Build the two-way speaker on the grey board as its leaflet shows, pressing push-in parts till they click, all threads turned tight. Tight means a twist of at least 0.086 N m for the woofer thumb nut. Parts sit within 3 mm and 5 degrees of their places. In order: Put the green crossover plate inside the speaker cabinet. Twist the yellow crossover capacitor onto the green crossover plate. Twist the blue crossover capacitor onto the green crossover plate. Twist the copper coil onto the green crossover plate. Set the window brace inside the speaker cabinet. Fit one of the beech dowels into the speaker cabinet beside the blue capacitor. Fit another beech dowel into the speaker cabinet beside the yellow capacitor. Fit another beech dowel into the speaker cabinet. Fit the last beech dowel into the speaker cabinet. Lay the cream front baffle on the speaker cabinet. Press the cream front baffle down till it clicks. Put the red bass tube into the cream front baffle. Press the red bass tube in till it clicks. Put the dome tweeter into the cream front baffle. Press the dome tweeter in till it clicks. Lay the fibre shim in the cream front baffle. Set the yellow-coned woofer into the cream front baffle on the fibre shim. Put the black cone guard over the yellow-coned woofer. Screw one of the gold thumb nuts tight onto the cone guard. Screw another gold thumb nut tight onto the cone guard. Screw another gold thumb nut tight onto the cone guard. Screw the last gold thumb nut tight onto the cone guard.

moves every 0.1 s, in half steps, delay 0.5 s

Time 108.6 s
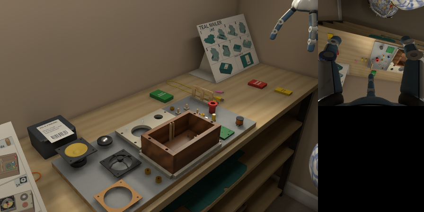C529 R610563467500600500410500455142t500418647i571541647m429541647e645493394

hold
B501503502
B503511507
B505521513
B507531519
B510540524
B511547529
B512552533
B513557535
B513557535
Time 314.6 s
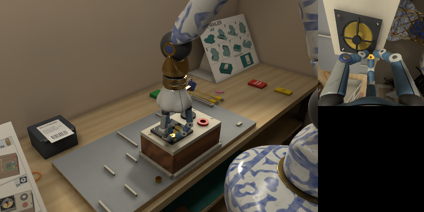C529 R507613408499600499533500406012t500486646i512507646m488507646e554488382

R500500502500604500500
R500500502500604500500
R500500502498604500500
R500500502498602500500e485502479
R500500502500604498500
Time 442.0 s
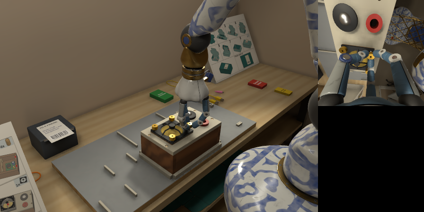C529 R520612420499600501536501407012t500486647i512507646m488507646e557487381

hold
hold
hold
hold
hold
R500498500500530500500t500512494i489492493m511492493
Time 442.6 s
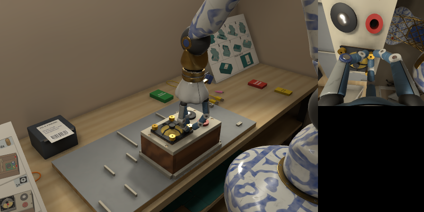C529 R520613420499600501536501407012t500486647i513507646m488507646e557488382

R500500500500562500500
R500500500500584500500i488492493m512491493
R500498500500598500500
R500498500500602500500
R502500500499604502500
R502500500499604502500
R502498500500604500500
R500498498500606500500e481504482
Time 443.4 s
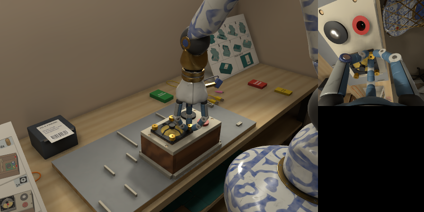C529 R520613420500600501487501401012t500486647i513506646m488507646e555488381

R500500498498606500500
R502500500498604500500
R502498500500602500500
R500498498500604502500
R500500498500604502500e481504480
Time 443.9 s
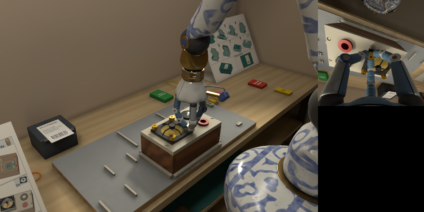C529 R520613421500600501406500465012t500486646i513506646m488506647e551488377

R500500500498606500500
R500498498498604500500
R500498500500604502500
R500500500500604502500
R500500500500602502500e475512475
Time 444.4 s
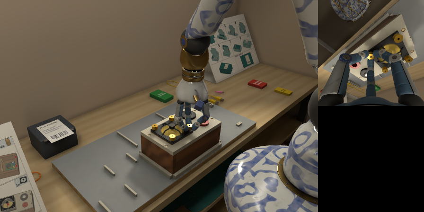C529 R520613421499600501420499560012t500486646i513506646m488506647e547489373

R500498500500602500500
R500498500500604500500
R500500500500604502500
R500498500500604502500
R500498500500602502500e466522471
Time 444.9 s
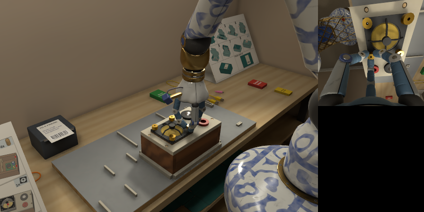C529 R520613420499600501505499600012t500486646i513506646m488506647e541491367

R500500500500604502500
R500500500500604500500
R500498502498602500500i487493493m513492493
R500498502500604502500
R500498502500602502500
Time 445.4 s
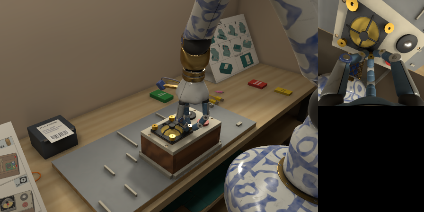C529 R520613420499600501587501550012t500486646i513506646m488506647e533496360

R502500501500600502500t500509496i490494495m510494494e464538472
R502500501500592500500t500503498i497498498m503498498
R500498500500568500500t500499500i501500500m499500500
R502500501500512500500t500499500m499500500
R502500501500454500500t500498500i501501500m499500500
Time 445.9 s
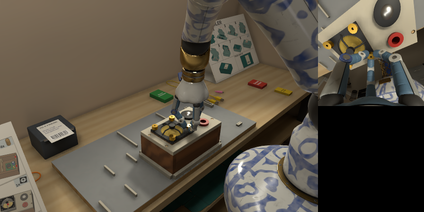C529 R520613420499600501594501465012t500486646i513507647m488507647e525502354

R500498500500418498500t500498500i502501500m498501500
R500498500500402498500t500497500i504502500m498502500
R500500500500396498500i503501500e531470525
R502500500500396498500
R500498500500396498500t500499500i500501500
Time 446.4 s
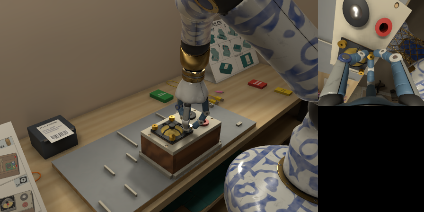C529 R520613420499600502566502425016t500484647i514507647m485507647e519509349

R500498500500398498500m500501499
R500498500498396499500
R500498500498396500500
R500498500498396500500e529482524
R500500500500396500500
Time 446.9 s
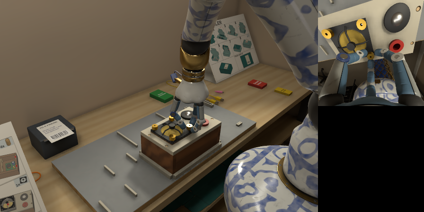C529 R520613420500600501598500519022t500481647i517509647m483509647e529499357

R498500499500396500500
R500500500500396500500
R500500502500396500500
R500498500498398499500
R500498500498396499500
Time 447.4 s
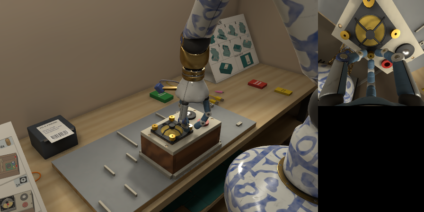C529 R521612420500600500547500588023t500481647i517510647m483510646e537494363

R500500500500398500500e514494515
R500500500500398500500
R500500498500396500500
R500500500498396500500
R500500500498398500500
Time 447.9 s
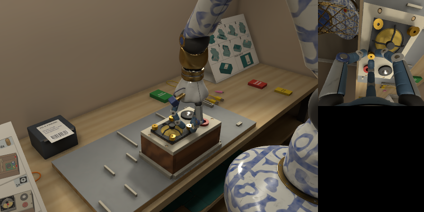C529 R520612420500600500452501587023t500481647i517510647m483510646e544490370

R500500500500396500500
R500498500500396500500
R500498500500396500500e510500508
R500500500500396500500
R500500500500396500500
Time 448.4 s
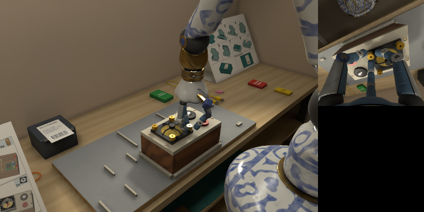C529 R520613420500600500400500498023t500481647i517510647m483510646e550488376

R502500500500398500500
R500500500500396500500
R500500500500400500500t500503500i497498500m502499500
R500500500500410500500t500505500i495497500m504497500
R500498500500426500500t500505500
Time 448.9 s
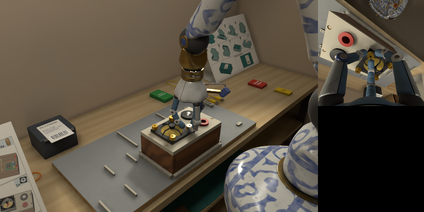C529 R520612420500600500447500415023t500481647i517510647m483510646e553488379

R500498500500458500500t500505500i495497500m504497500
Rt500500499i499499499m504498500
Rt500503498i497498498m501499499
Rt500507497i492495496m506497497
R500500500500506500500t500510496i488493494m509495495
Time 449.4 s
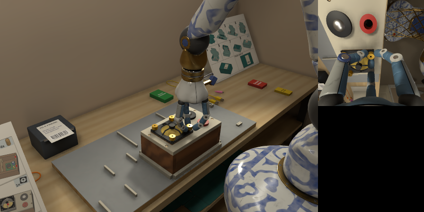C529 R520612421500600501532500405016t500484647i514508647m486508646e557488382

R500500500500530500500m509495495
R500500498500560500500i489493494m509495495
R500500498500584500500t500509496e484500485
R500500500500598500500t500510495i487493493m510494494
R500500500500602500500t500511495i486493492m512493493
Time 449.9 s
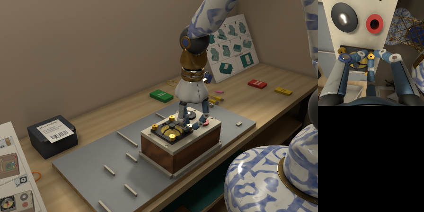C529 R520612421500600501537500407013t500485647i513508647m487507646e557488383

R500500500500604500500t500512495i485493492m512492493
R500498500500604500500
R500498500500602500500
R500500498500604500500t500511494
R500500500500604500500
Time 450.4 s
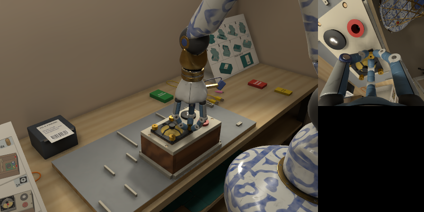C529 R520613421500600500459500409012t500486647i513506647m488507646e554488380

R500500500500602500500e481504482
R500498500502604500500
R500498500502604500500
R500500500500604500500t500511495i485494492m512491492
R500500500500602500500
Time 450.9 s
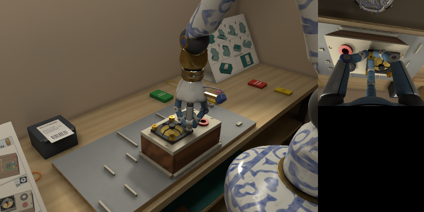C529 R520613420500600500401500484012t500486647i512506647m488507646e550488377

R500498500502604500500
R502498500502606501500e478508477
R502500501500604502500
R500500502500602500500
R502498501500602500500
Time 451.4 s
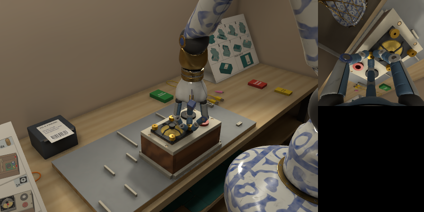C529 R520613420501600500432501573012t500486647i512507647m488507646e545490372

R502498500502604500500
R502500500502604500500e470518470
R502500500502604500500
R502498500500604500500
R502498500500602502500
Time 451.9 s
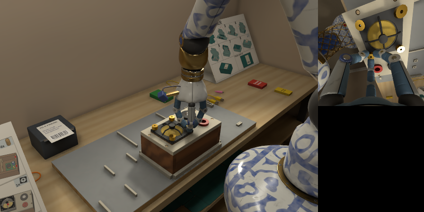C529 R520613420500600500515500599012t500486647i512507647m488507646e540492367

R502500500502602500500e463528468
R502500500502604500500
R502498500500602500500
R502498500500604502500
R500500500500602500500t500509496i489496494m510494494e464540472
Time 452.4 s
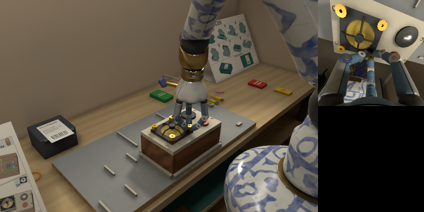C529 R520613420500600500591500542012t500486647i512507647m488507646e532496360

R502498500500592500500t500503498i496498498m504498498
R500498500500568500500t500499500i501500500m499500500
R502500500500512500500t500499500i501500500m499500500
R500500500500454500500t500498500i501501500m498500500
R500500500500418498500t500498500i502501500m498501500
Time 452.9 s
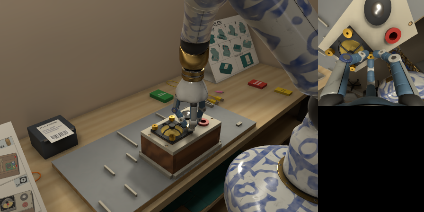C529 R520613420500600500579500439012t500486647i511507647m487507646e521507351

R500500500500400498500t500496500i503502500m497502500e528468520
R500498500500396500500t500497500
R500498500498398500500i502502500m499501500
R500500500498398500500
R500500500500396500500e531474525
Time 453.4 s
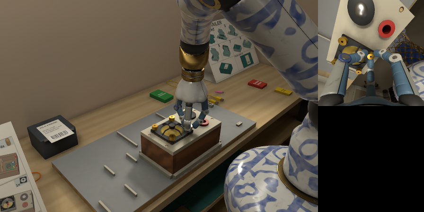C529 R520613420500600500577500436017t500483647i513508647m485507646e520508350

R502500500500394500500i501500499
R500500498500396500500
R500498500500398500500
R500498500500398498500
R500500500500396498500
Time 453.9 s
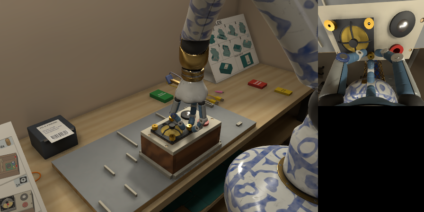C529 R520613420500600500593500538023t500480647i516510647m483509646e531498359

R500500500498396500500
R500500500498398500500e522490521
R500498500498398500500
R500500498500396500500
R500500500500398500500
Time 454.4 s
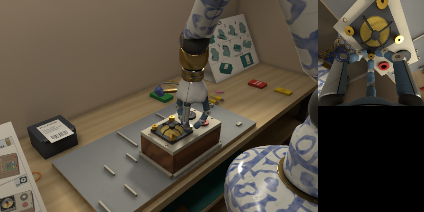C529 R520613420500600501529499596024t500480647i517510646m483509646e538493365

R500500500500396498500
R500498500500396498500
R500500500498396500500e514498513
R500500500498398500500
R500500500500398500500
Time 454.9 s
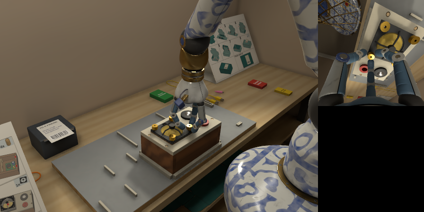C529 R520613420500600500436500577024t500480647i517510646m483509646e545490371

R500500500500398500500
R500500500500396500500
R500498500500396500500
R500498500500398500500
R500500500500398500500
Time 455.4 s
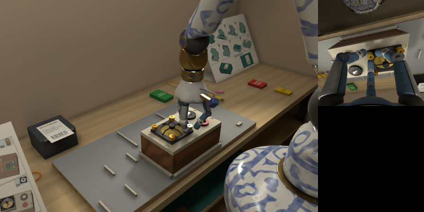C529 R520613420500600500402500478024t500480647i517510646m483509646e550488376

R500500500500396500500e506500509
R500500500500400500500t500504499i498499500m502499500
R500500498500410500500t500506499i497498500m504498500
R500500500500426500500i497498500m504498500
R500498500500458500500t500502500i496498500m504498500
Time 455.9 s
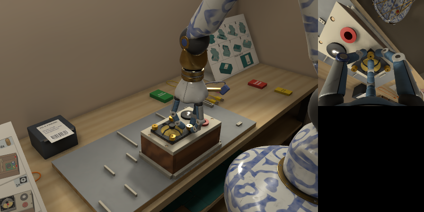C529 R520613420500600501465501406024t500480647i517510646m483509646e554488380

Rt500499500i496498500m504498500
R500500498500498500500i496498500m505498500
R500500500t500503499i498498499m503499499
Rt500508497i493496495m508496495
R500500500500506500500t500512495i488493492m512493492
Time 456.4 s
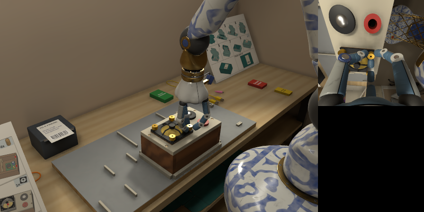C529 R520613420500600501535501406016t500484647i515508646m486508647e556488382

R500500500500532500500i487492492m513492491
R500500500500560500500m512492492
R500498500500584500500i488493493
R502498500500598500500m511492493
R502500500500604500500
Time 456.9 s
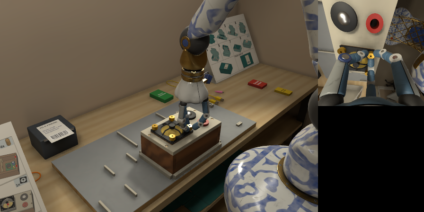C529 R520613420500600501536500407012t500485646i513507646m489507646e556488382

R502498500500604500500
R502498500500604500500e484502483
R502500500500604500500
R502498500500604500500
R502498500500604500500
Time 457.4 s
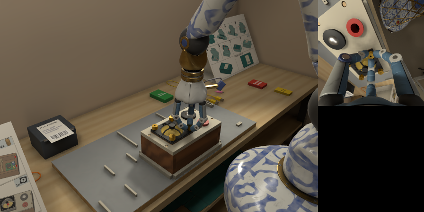C529 R520613420500600501459501409012t500485646i512507645m489506646e554488380

R501498498500604500500
R501498498500604500500
R501498498500604500500e481504480
R501498498500604500500
R501500498500602502500
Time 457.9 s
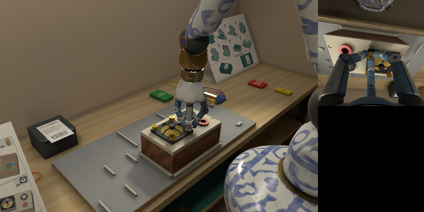C529 R520613421500600500403500475012t500485646i512508645m489507646e551488377

R501498498500604502500
R501498498500604500500
R500500498500604500500e473512474
R500498498500604500500
R500498498500604500500
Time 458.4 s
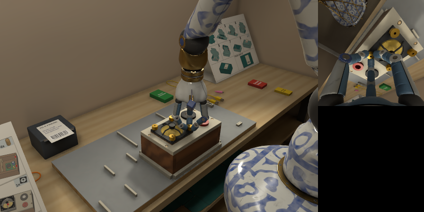C529 R520613421500600500426500567012t500486646i512508645m489507646e546489373

R500498498502604500500
R500498498502604500500
R500500500500604502500
R500498500500604502500e466522469
R500498500502604500500
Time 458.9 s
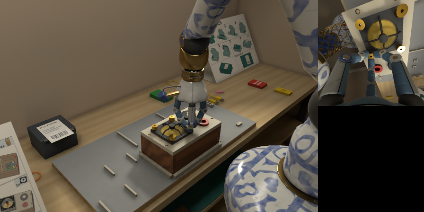C529 R520613420500600500515500599012t500486646i512508646m489507646e540492367

R498498500502602500500t500511494i489493494
R500498500500604502500
R500498500500604502500
R500498502500604500500
R500498502500600500500t500508497i492494496m509493495e462540472
